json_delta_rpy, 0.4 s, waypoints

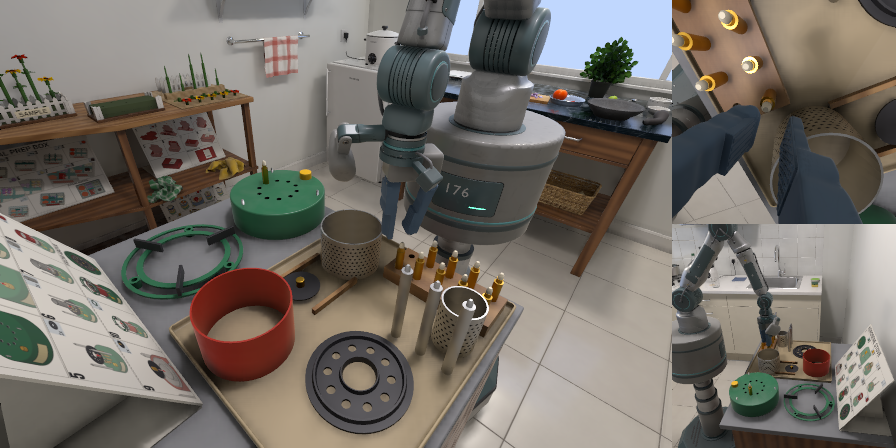R 430 -97 113, 0 -1 -100, 55 -84 0, 22. Base. Camera 917 19 454, -75 -35 -56, -43 90 2

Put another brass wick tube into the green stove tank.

{"arm": {"position": {"x": 4.4, "y": 13.5, "z": -3.1}, "rotation": {"roll": 0.6, "pitch": -0.2, "yaw": 0.1}}, "base": {"forward": 0.0, "left": -0.1, "turn_left": 0.0}}
